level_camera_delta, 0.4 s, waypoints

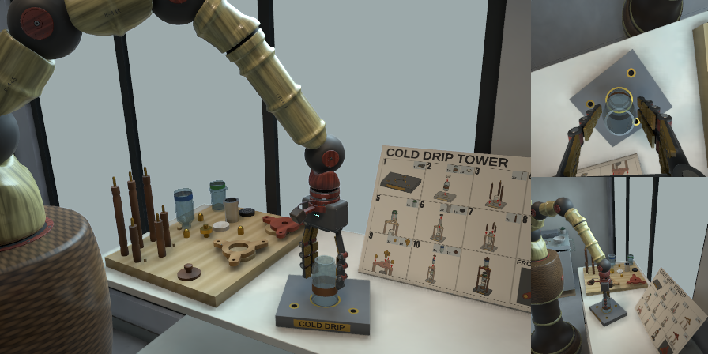R 111 508 906, 0 100 1, -68 -1 73, 72. Base. Camera 1403, -1 29 96, 100 4 0

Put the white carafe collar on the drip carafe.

R500461501500500500500 B500500500
